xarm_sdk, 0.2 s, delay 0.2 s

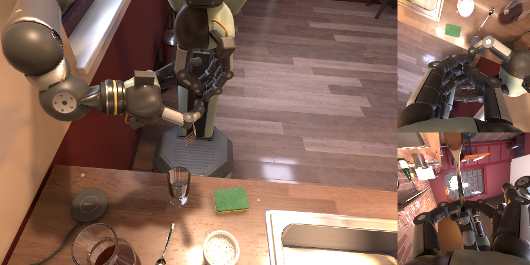R 608 9 1277, -32 92 -21, -95 -31 10, 4, tips 0 -14 129, 23 78 145, 0 8 132, -23 78 145. L 610 11 1309, 10 8 -99, 31 -95 -4, 0, tips 0 6 143, 23 0 144, 0 -10 147, -23 0 144. Camera 963 5 1619, -62 1 -78, -6 100 6
right.set_servo_cartesian([607.9, 9.0, 1277.1, 155.4, 76.8, -96.1])
right.set_gripper_position(27)
right.move_thumb(0.0, -13.8, 128.7)
right.move_index(23.0, 77.8, 145.1)
right.move_middle(0.0, 7.9, 132.1)
right.move_ring(-23.0, 77.7, 145.1)
left.set_servo_cartesian([610.0, 11.1, 1309.3, -177.7, -7.0, 17.8])
left.set_gripper_position(0)
left.move_thumb(0.0, 6.1, 143.3)
left.move_index(23.0, 0.3, 143.8)
left.move_middle(0.0, -9.6, 146.9)
left.move_ring(-23.0, 0.3, 143.8)

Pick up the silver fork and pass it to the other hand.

right.set_servo_cartesian([607.9, 8.7, 1276.9, 155.2, 76.8, -96.2])
right.set_gripper_position(45)
right.move_thumb(0.0, -16.0, 128.8)
right.move_index(23.0, 77.4, 145.2)
right.move_middle(0.0, 8.9, 132.1)
right.move_ring(-23.0, 77.4, 145.2)
left.set_servo_cartesian([610.0, 11.0, 1309.8, -177.7, -7.0, 17.8])
left.move_thumb(0.0, -3.8, 138.2)
left.move_index(23.0, 0.4, 143.8)
left.move_middle(0.0, 3.1, 141.9)
left.move_ring(-23.0, 0.4, 143.8)
